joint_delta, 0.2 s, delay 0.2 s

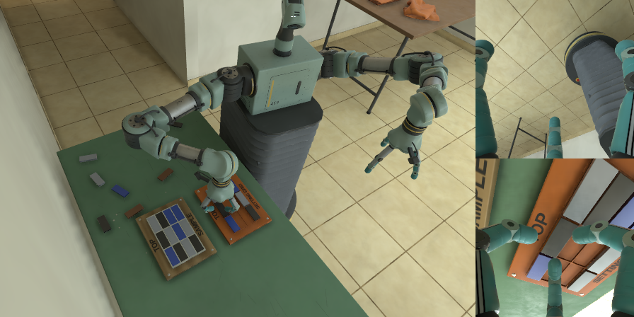R joints 85 77 -92 128 -127 103 103, 353 -367 838, 0 0 -100, -11 99 0, 45, tips 0 -30 133, 26 15 133, -26 15 133. L joints 117 24 -98 79 -108 121 -77, 533 129 1077, 0 0 -100, 0 -100 0, 142, tips 0 82 147, 71 -41 147, -71 -41 147. Torso joints 285. Base. Camera 910 -632 1830, -56 32 -76, 41 91 8

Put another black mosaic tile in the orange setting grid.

R493629519430524495453501t500500500i500500500m500500500 L500500500499500500499500 B500500500
